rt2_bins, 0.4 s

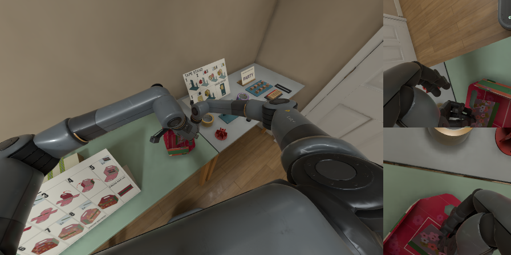R 594 -137 87, 16 76 -63, -10 -63 -77, 0, tips 17 41 123, 24 54 124, 6 54 124, -14 43 56. L 452 -85 286, 66 13 -74, 44 73 52, 87, tips 16 5 124, 28 -98 125, 6 -98 125, -13 -41 67. Base. Head -19 52. Camera 121 -24 751, 58 -19 -79, -32 -95 0

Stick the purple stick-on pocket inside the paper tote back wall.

0 128 128 128 128 128 128 255 128 128 128 128 128 128 128 128 128 128 128 128 145 131 88 158 86 203 1 128 132 127 128 124 127 128 124 128 128 128 128 128 128 128 128 128
